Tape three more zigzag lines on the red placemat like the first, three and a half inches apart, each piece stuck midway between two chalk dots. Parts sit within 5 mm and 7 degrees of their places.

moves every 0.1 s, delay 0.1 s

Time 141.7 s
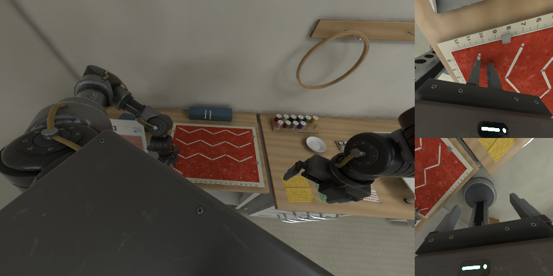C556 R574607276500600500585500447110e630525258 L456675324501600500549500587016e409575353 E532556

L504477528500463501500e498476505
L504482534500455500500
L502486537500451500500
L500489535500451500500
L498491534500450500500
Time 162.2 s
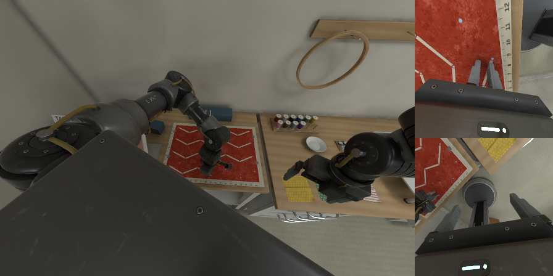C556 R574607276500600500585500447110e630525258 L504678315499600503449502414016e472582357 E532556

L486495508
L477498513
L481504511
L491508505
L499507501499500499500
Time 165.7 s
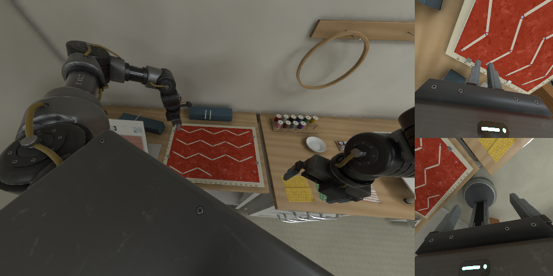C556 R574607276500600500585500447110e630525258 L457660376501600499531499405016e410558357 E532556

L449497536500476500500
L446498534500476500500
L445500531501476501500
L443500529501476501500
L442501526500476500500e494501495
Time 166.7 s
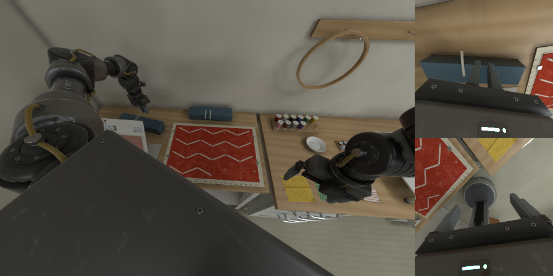C556 R574607276500600500585500447110e630525258 L401660406501600500592499460016e400561351 E532556

L479508505503493502500
L491506502
L499503501501499501500
hold
hold
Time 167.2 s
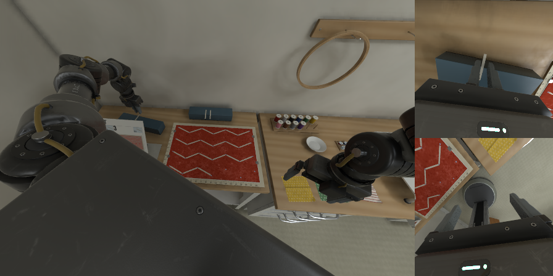C556 R574607276500600500585500447110e630525258 L391663409499600503596502472016e401565352 E532556

hold
L499507499501500500500
L499513499502500501497
L499514500502500501500
L500509500
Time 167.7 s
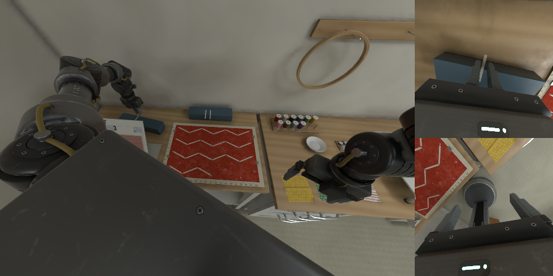C556 R574607276500600500585500447110e630525258 L391666408498600504596503472016e401566351 E532556

L501504500500500500497
L501501500500500500500
L500500500500500500497
hold
L500500499500500500497
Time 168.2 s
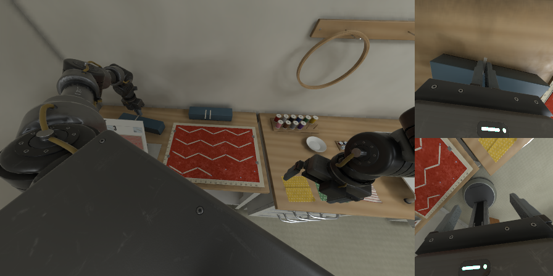C556 R574607276500600500585500447110e630525258 L391669409498600505596503473007e401568351 E532556

hold
hold
L500499500
L500493500
L502485499
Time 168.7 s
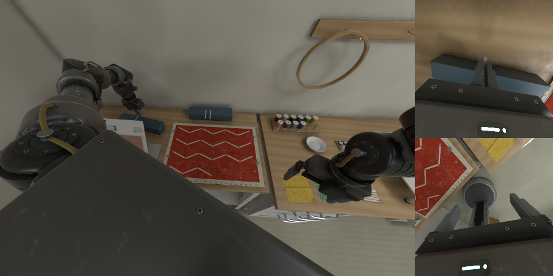C556 R574607276500600500585500447110e630525258 L391669408498600505596503472006e401568351 E532556

L513481495498502499500
L526481490495504498500
L543484484495507498500e495482498
L554487478498509499500e488483495
L560491473499511500500e491487496
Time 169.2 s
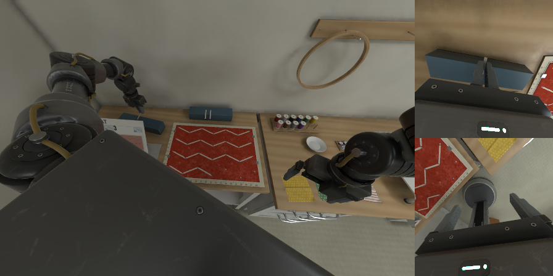C556 R574607276500600500585500447110e630525258 L400661405500600501595500467006e398561350 E532556

L562493471500511500500
L561496470500511500500
L560497469500511499500
L560499467499511499500
L558499466499510500500e518500511
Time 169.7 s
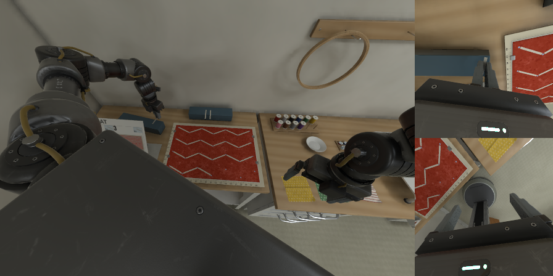C556 R574607276500600500585500447110e630525258 L431657391500600501587501450006e397558350 E532556

L559500465499511500500e524500514
L557500464499511500500e528502515
L555501462499511500500e531504515
L554502461500511499500
L554503459500511499500
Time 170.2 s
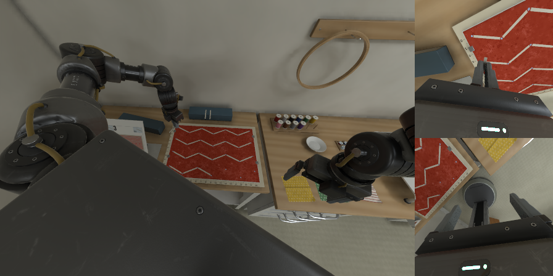C556 R574607276500600500585500447110e630525258 L459657373500600500576501435006e409559356 E532556

L553504458499511500500
L552504457499511500500e552510513
L552504457500511500500e556510511
L549506455500511500500e558510508
L547507454500510500500
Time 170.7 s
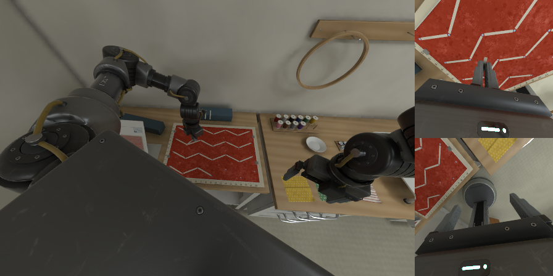C556 R574607276500600500585500447110e630525258 L486660351500600500562500421006e433564363 E532556

L547508452499510500500
L546510453499511500500e565514494
L545513451500511499500e570509489
L542515453500510499500e567509484
L533517461500508500500e552513483
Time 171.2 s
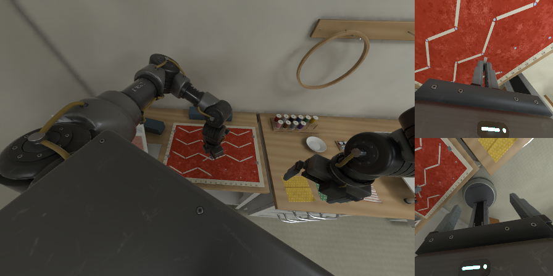C556 R574607276500600500585500447110e630525258 L510664327500600500546500411006e466570362 E532556

L523518472500506500500
L511514485
L503508495
L500503500
hold
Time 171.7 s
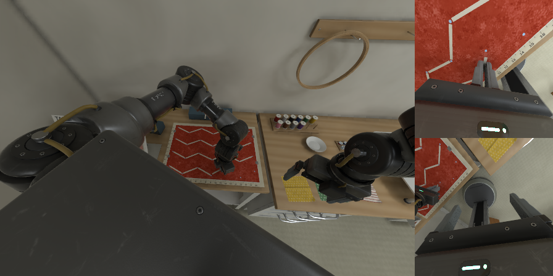C556 R574607276500600500585500447110e630525258 L520672315500600500538500407006e483576355 E532556

hold
hold
L500508500
L500516501
L500516501
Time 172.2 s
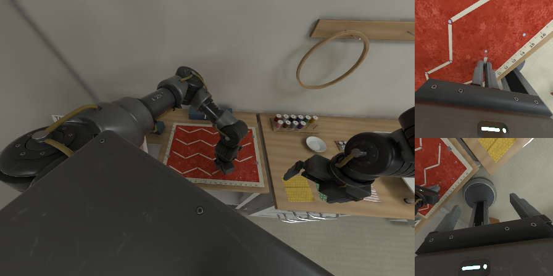C556 R574607276500600500585500447110e630525258 L520673315500600500538500407006e482577355 E532556

L500510500500499500510
hold
L500501500500500500500
hold
hold
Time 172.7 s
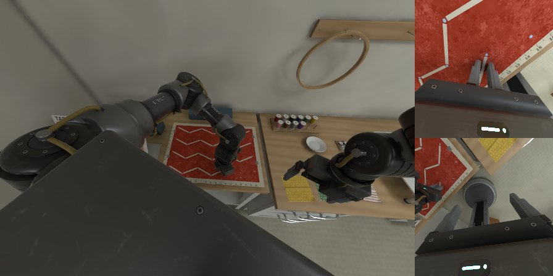C556 R574607276500600500585500447110e630525258 L520678315500600500538500408016e482581354 E532556

L501495502
L501491505501500499500
L500494508503500499500
L499502509503500499500
L499508506
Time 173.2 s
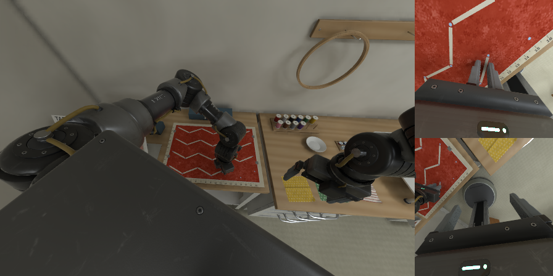C556 R574607276500600500585500447110e630525258 L520675317501600502538501408016e481579355 E532556

L499510503
L500507500500500501500
L500504500499500502500
L500503500499500503500
L500503500499500504500
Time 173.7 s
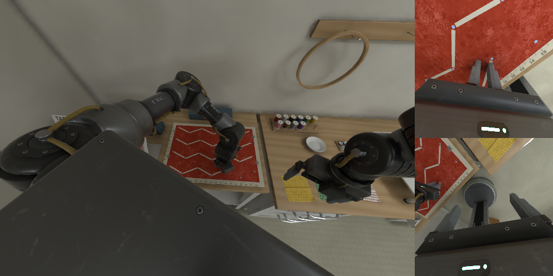C556 R574607276500600500585500447110e630525258 L520678319500600503538502408016e481581355 E532556

L500503500499500503500
hold
L499499500
L496496499
L485495494e495496503
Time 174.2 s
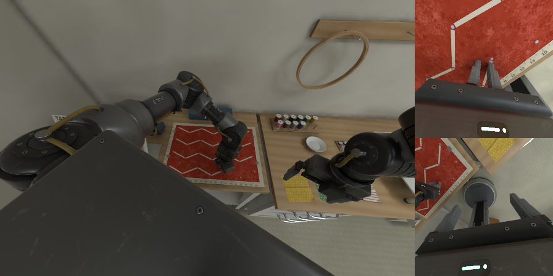C556 R574607276500600500585500447110e630525258 L520678319497600501538502408016e483580354 E532556

L476498489
L480504491
L490508496
L499506500501500499500
L500504500501500498500
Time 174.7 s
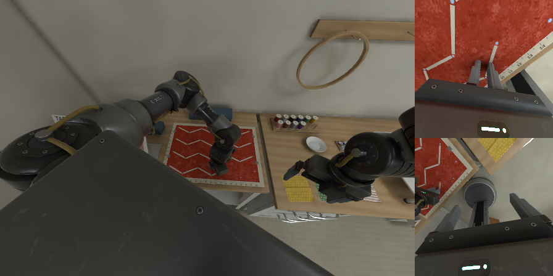C556 R574607276500600500585500447110e631525258 L513678316497600501538502408016e479581355 E532556

L500503500501500497500
L500503500501500497500
L500499500
L498496500
L492496497501500500500
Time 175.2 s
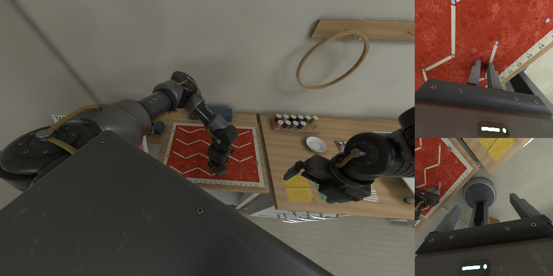C556 R574607276500600500585500447110e630525258 L513678316501600503538502408016e477581356 E532556

L487498495
L489504495500500500500
L495507498499500501500
hold
hold
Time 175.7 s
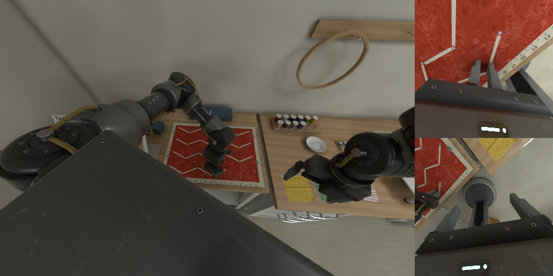C556 R574607276500600500585500447110e630525258 L509678314501600503538502408016e475582356 E532556

L500495500499500500500
L500486501497499500500
L499476511498496500500
L497471523499492500500e487470512
L495472539500486501500
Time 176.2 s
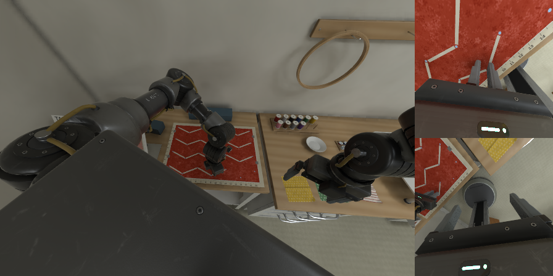C556 R574607276500600500585500447110e630525258 L509673315500600500540500408016e473578358 E532556

L494476553500481501500
L493481561500479500500
L492486563500478500500
L491490562500478500500
L493491564500477500500
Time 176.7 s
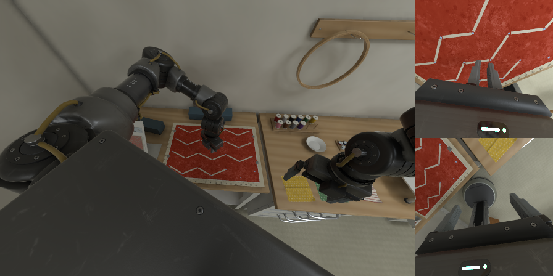C556 R574607276500600500585500447110e630525258 L506661341500600500567500425016e457565364 E532556

L493493563500477500500e484488502
L493495564500478500500
L492497565501478500500
L492500564501477500500
L492503564501477500500
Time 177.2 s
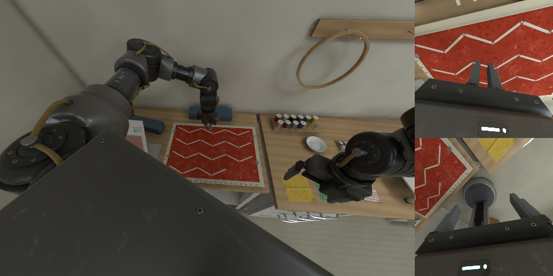C556 R574607276500600500585500447110e630525258 L502658374500600499590500457016e449560365 E532556

L492506561501478500500
L494509550501482500500
L496512537501487500500
L498511520501493500500
L499508508
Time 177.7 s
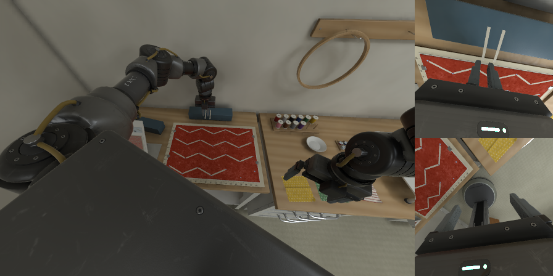C556 R574607276500600500585500447110e630525258 L498661401500600499600500490016e458564364 E532556

hold
hold
hold
hold
L501508500
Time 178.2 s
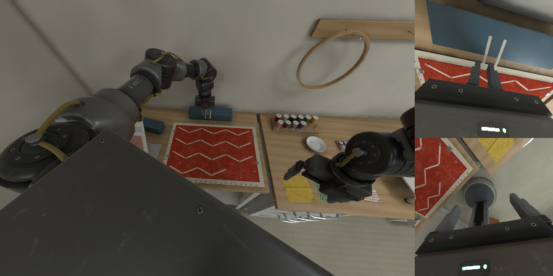C556 R574607276500600500585500447110e630525258 L498663404500600500600500493016e461566363 E532556

L500515500500500501497
L500515500
L500509501
L500505500500500500497
hold
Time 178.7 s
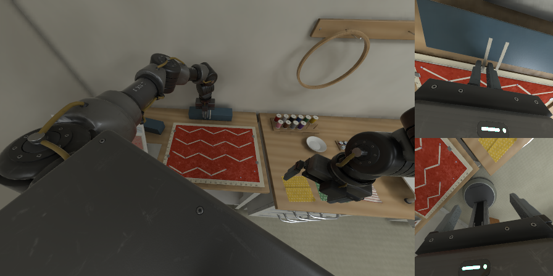C556 R574607276500600500585500447110e630525258 L498668404499600500600500493013e463570362 E532556

L500500499500500500497
L500499500
hold
L500498500
L500492499
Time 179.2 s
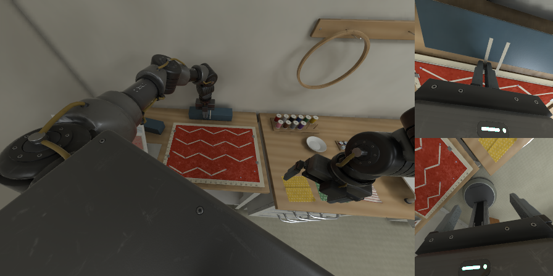C556 R574607276500600500585500447110e630525258 L498669404499600500600500493006e464570362 E532556

L500485498500501500500e493486503
L504480489500507500500e487480504
L508479478500515500500e484479505
L514482462500524500500e482482504
L519486451500532500500e488484503
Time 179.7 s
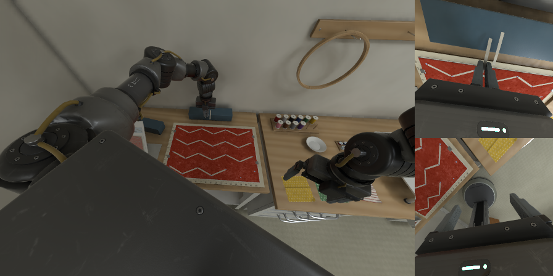C556 R574607276500600500585500447110e630525258 L500662399499600500599501483006e459564364 E532556

L521491445500536500500e496487502
L520495445499536500500
L520498445499536500500
L520501443499537500500
L521502444499536500500
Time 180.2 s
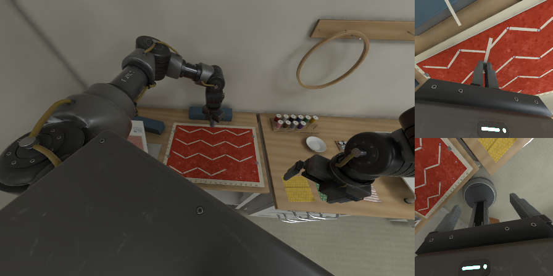C556 R574607276500600500585500447110e630525258 L509657373500600501572501430006e457558365 E532556

L521503445499536500500e528500496
L521504445500536500500e533501494
L520506445500536500500e536503492
L520509443499536500500
L520510445499536500500
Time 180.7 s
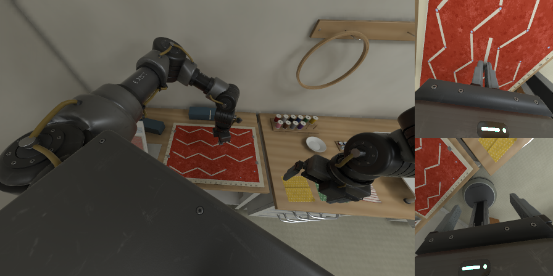C556 R574607276500600500585500447110e630525258 L520660345500600501515501401006e471559362 E532556

L521514445500536500500
L520518447500535500500
L516522456500528500500
L511523470500520500500e526516484
L505517485500510500500
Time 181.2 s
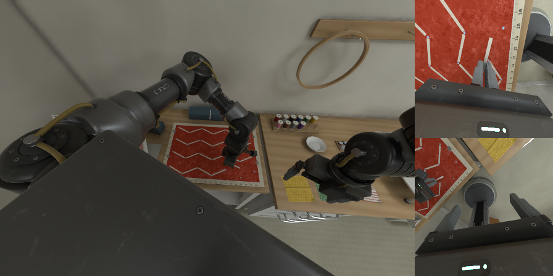C556 R574607276500600500585500447110e630525258 L529666320500600500461500408006e491566354 E532556

L502509495
L499504499
hold
L500500500
hold
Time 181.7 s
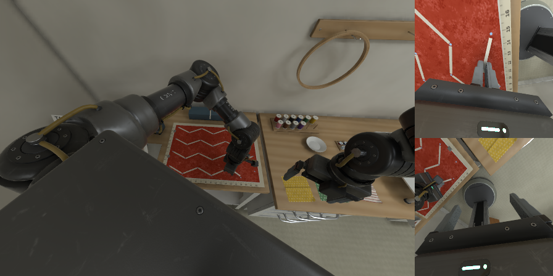C556 R574607276500600500585500447110e630525258 L531672314500600500449500414006e495570351 E532556

hold
L499507500
L499513500
L499514500499500500500
L500509500499501500510
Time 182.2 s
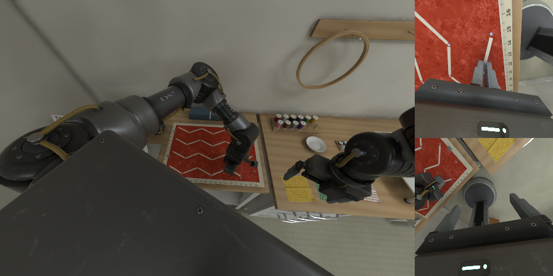C556 R574607276500600500585500447110e630525258 L531674315500600500449500414006e495572351 E532556

L500504500
hold
hold
L500499500
L500495502501500500500
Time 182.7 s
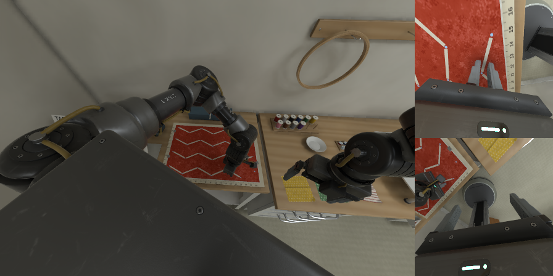C556 R574607276500600500585500447110e630525258 L531677315500600500449499414016e494574350 E532556

L500491505502500501500
L501495508503500501500
L501502509503500500500
L501508507
L500510503
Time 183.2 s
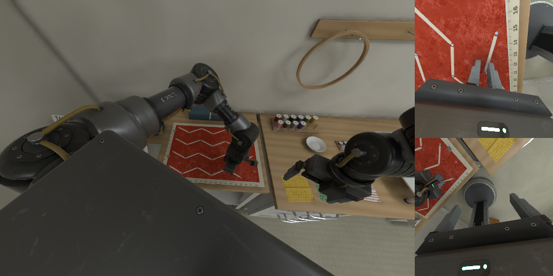C556 R574607276500600500585500447110e630525258 L531676317499600503449502414016e495572350 E532556

L500507500499500499500
L500504500499500498500
L500503500498500497500
L500503500498500497500
hold
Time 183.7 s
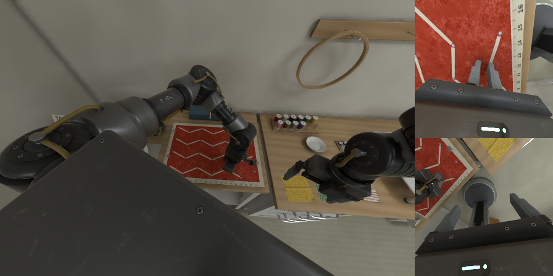C556 R574607276500600500585500447110e630525258 L531678318502600502449502414016e493574351 E532556

L500502500
L501499499
L503495498
L514495492
L523498487e522500487
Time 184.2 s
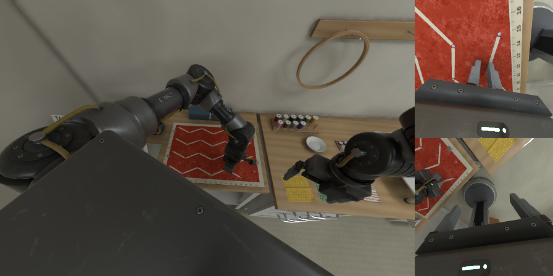C556 R574607276500600500585500447110e630525258 L532677318503600501449502414016e492573352 E532556

L519504487e519503488
L509507494e509504493
L501506500501499501500
L499503501501499501500
L499503501502500502500
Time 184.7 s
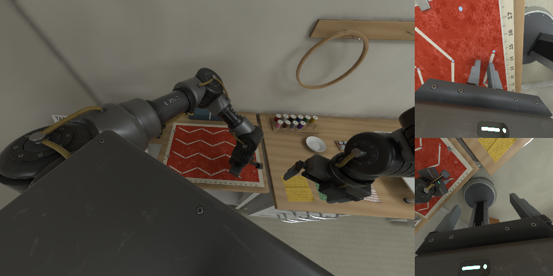C555 R574607276500600500585500447110e630525258 L538678314502600501449502414017e499574348 E532556

L500502501502500503500
L500499501
L501495500501500501500
L507495496
L511498493
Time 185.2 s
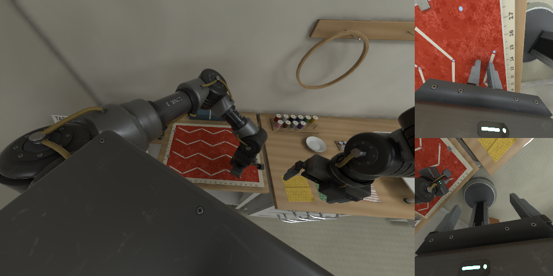C556 R574607276500600500585500447110e630525258 L538677314499600503449502414016e501573346 E532556

L509504494
L504507497499500499500
L501506500
hold
hold
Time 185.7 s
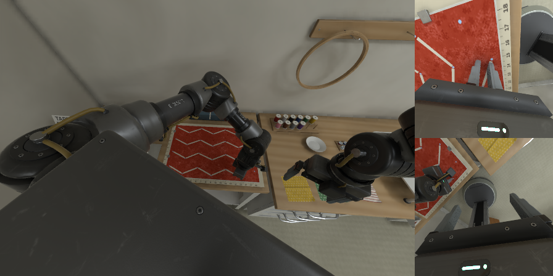C556 R574607276500600500585500447110e630525258 L542678312500600503449502414017e504575344 E532556

hold
hold
L500495500499500500500
L499486502498499500500
L496476511498493500500
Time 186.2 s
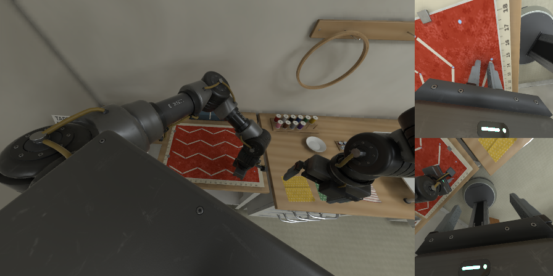C556 R574607276500600500585500447110e630525258 L542677312500600502449501414016e504574344 E532556

L491471523499486500500
L485472537500476500500e470477524
L480477549500469500500e463480525
L478482556500465500500e458484524
L477487557499464500500e457489521
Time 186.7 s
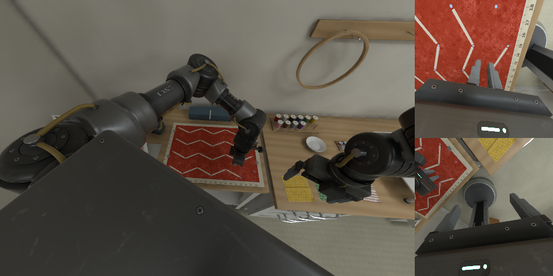C556 R574607276500600500585500447110e630525258 L537665326500600500477500403016e492565354 E532556

L477490556500464500500
L477491556500464500500
L478493555500464500500
L478495555500465500500
L477497556500464500500
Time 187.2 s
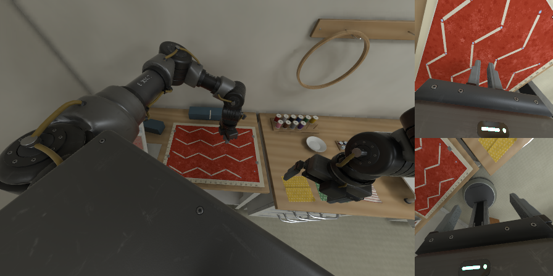C556 R574607276500600500585500447110e630525258 L525659354500600500539499408016e472561362 E532556

L477498556500465500500e480499504
L478499556501465501500e486499501
L478500556501464501500e492502500
L478503554500464500500e498507500
L478506554500465500500
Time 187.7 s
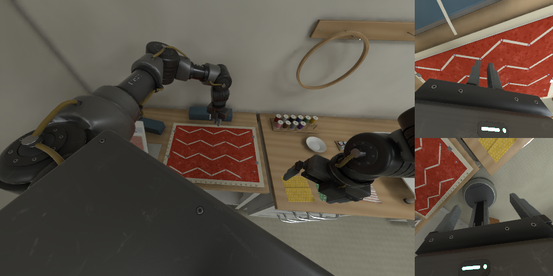C556 R574607276500600500585500447110e630525258 L514659382500600500586500449016e463562364 E532556

L482509546501471500500
L487511534501479500500
L493510519501488500500
L498506508
hold
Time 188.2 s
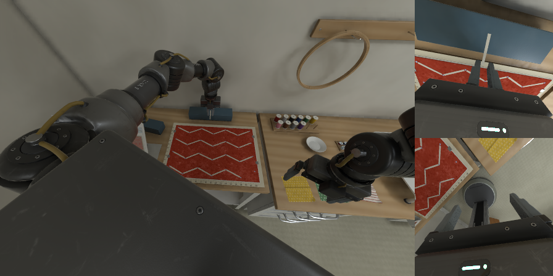C556 R574607276500600500585500447110e630525258 L506662402501600499600499492016e468567362 E532556

L500501500
hold
hold
hold
L501507499500499500500
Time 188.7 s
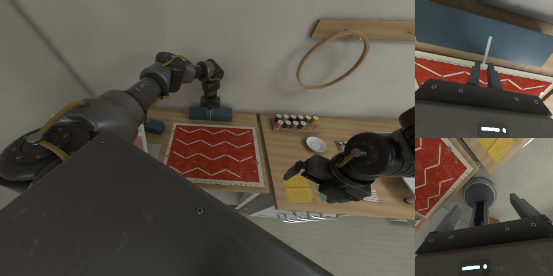C556 R574607276500600500585500447110e630525258 L506664403500600500600500492016e469568361 E532556

L501514499500499501497
L500515499
L500510500500500500497
hold
L500501500500500500497
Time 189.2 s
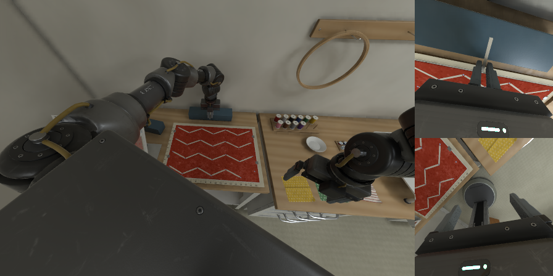C556 R574607276500600500585500447110e630525258 L506669403500600500600500493011e471572360 E532556

hold
L500500500500500500497
hold
L500498500
L500492500
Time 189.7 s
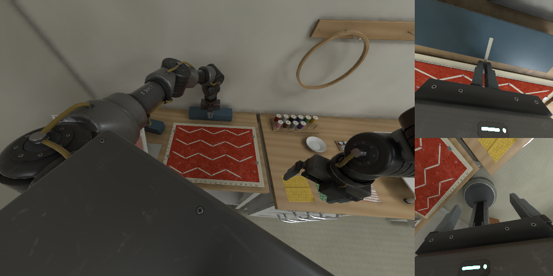C556 R574607276500600500585500447110e630525258 L506669403500600500600500493006e472572360 E532556

L501485498
L505480489501503500500
L510479477500508500500
L517482461500513500500e485483507
L524487449500517500500e492486504
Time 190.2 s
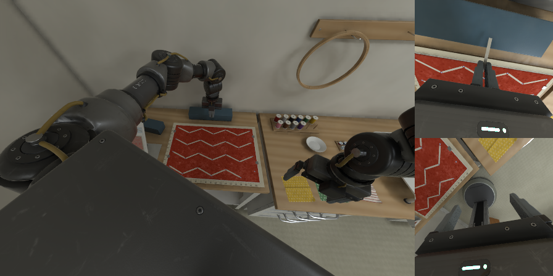C556 R574607276500600500585500447110e630525258 L509661397500600500599500486006e466567362 E532556

L527492441500520500500
L528495439499520500500
L528497439499520500500
L528500440499520500500
L528502440499520500500e529503493
